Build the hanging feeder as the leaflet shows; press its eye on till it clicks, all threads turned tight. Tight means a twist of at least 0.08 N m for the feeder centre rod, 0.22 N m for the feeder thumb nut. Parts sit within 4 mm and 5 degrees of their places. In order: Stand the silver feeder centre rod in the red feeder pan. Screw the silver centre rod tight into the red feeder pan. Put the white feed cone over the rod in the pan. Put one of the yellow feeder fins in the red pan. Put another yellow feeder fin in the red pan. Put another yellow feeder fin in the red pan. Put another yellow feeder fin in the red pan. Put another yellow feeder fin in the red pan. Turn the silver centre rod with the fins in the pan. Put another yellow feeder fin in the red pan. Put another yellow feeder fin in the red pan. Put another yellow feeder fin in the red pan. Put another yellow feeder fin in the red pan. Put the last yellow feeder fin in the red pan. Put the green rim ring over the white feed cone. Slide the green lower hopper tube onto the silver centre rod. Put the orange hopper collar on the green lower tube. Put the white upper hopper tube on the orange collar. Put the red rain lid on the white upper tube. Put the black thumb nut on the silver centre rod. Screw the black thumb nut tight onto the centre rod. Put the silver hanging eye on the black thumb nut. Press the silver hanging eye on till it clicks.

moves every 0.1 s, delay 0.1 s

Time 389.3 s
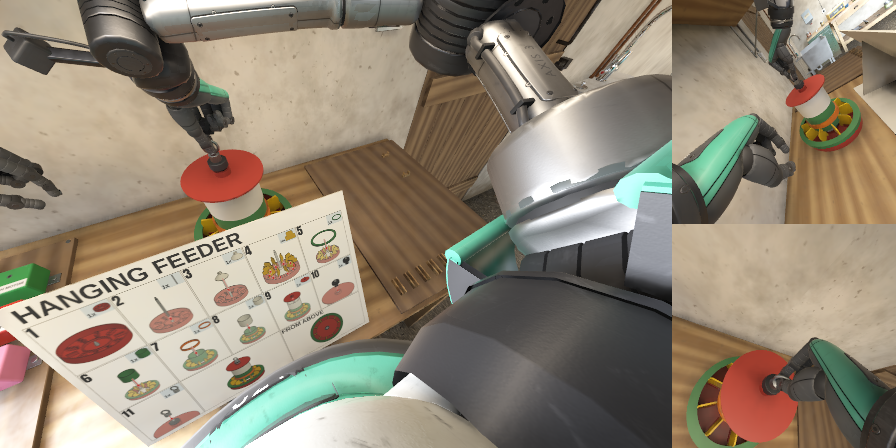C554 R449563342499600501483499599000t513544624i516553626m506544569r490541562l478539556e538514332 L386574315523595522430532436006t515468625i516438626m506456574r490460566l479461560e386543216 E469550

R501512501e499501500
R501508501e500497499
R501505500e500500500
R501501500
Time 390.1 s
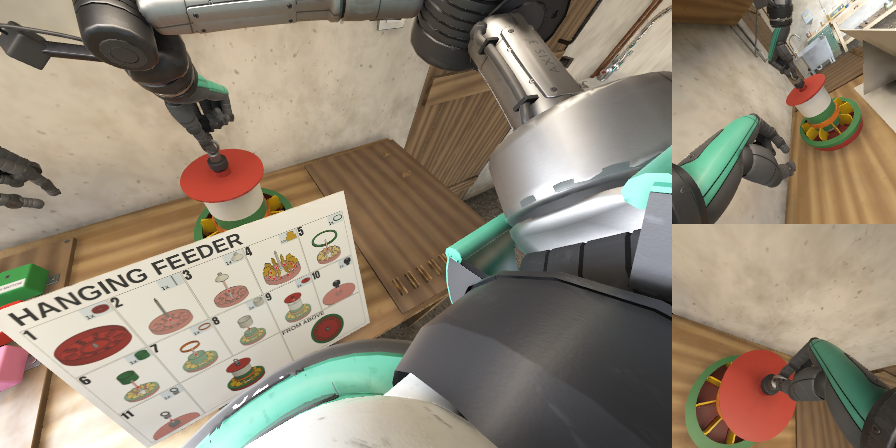C554 R450562342500600500483500599000t513542625i517552626m506544569r490541562l478539556e538512331 L386574315523595522430532436006t515468625i516438626m506456574r490460566l479461560e386543215 E469550

Rt503512496i502489496
Rt503513495i502487495
Rt503514495i502486495m500500499r500500499l501501499
Rt503517495i502485494
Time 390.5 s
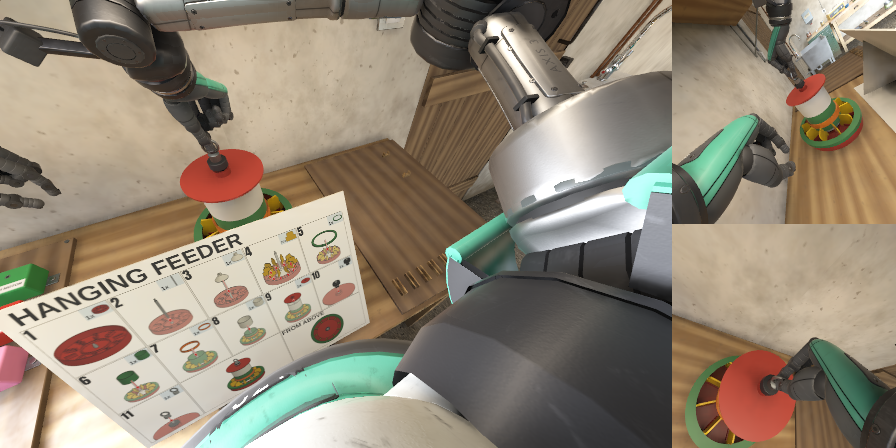C554 R450562342500600500483500599000t513542625i518551626m506544569r490541562l478539556e538512331 L386574315523595522430532436006t515468625i516438626m506456574r490460566l479461560e386543215 E469550

Rt503518494i501484493
Rt503519494i501483493m500500499r500501499l500500499
Rt503519493i499482492m500500498
Rt502519492i497481491r500501498
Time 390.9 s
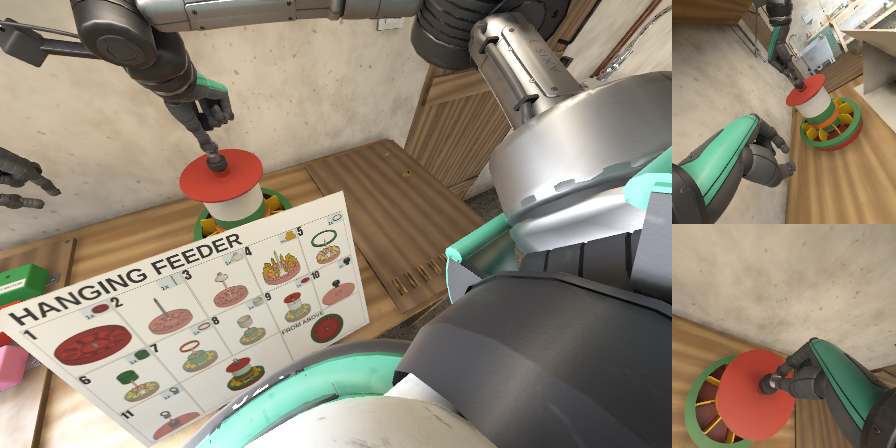C554 R450562342500600500483500599000t514544625i520552626m506544568r490541561l479540555e538512331 L386574315523595522430532436006t515468625i516438626m506456574r490460566l479461560e386543215 E469550

Rt505522491i503478490l500500499
Rt505517494i503483493
Rt502506499i501495499r500500501
Rt500499500i499501500l500500501
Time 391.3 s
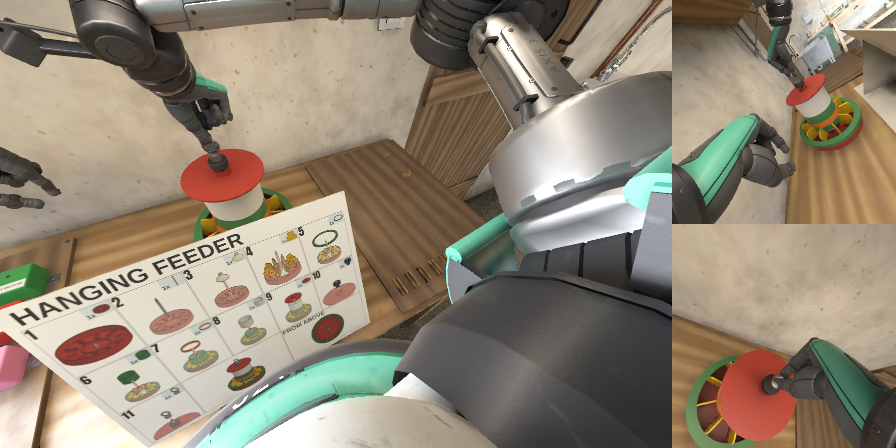C554 R450562342500600500483500599000t511544625i518551626m506544567r490542559l478540554e538512331 L386574315524595522430532436006t515468625i516438626m506456574r490460566l479461560e386543215 E469550

R501499500t500499500i499501500
Rt500499500i499501500
Rt501498499i499503500m500500501
Rt502494499i499507500m500500502r500499501
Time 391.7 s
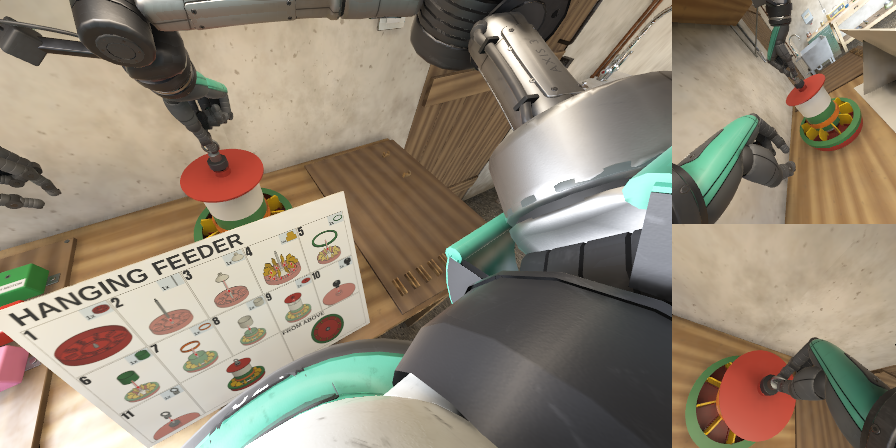C554 R450562342500600500483500599000t510541625i517553626m506544567r490542560l478540554e538512331 L386574315524595522430532436006t515468625i516438626m506456574r490460566l479461560e386543215 E469550

Rt503490499i498514499m500500504r500499503l500500502
Rt503486500i498518498m500500505r500498503
Rt502484500i499517499m500499504r500499503l500500503
Rt502489500i500509500m500500503
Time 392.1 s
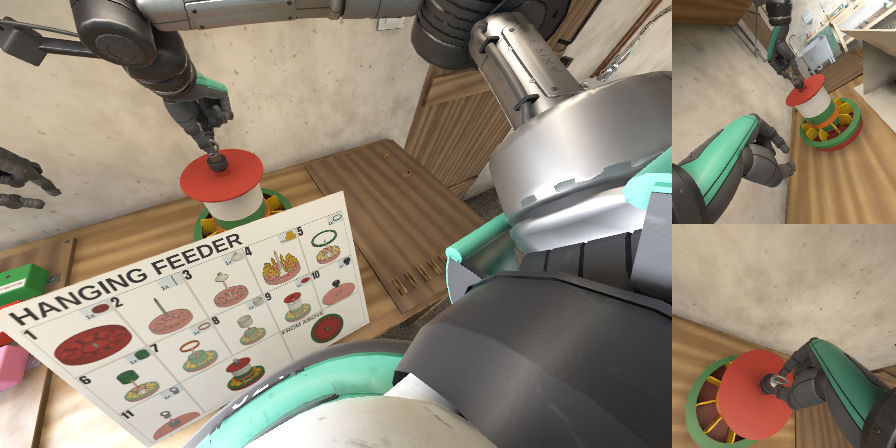C554 R450562342500600500483500599011t513530624i515568625m506544572r490540563l478540556e538512331 L386574315523595522430532436006t515468625i516438626m506456574r490460566l479461560e386543215 E469550

Ri500502501m500500502r500500502
Rl501499502
hold
Rr500500501
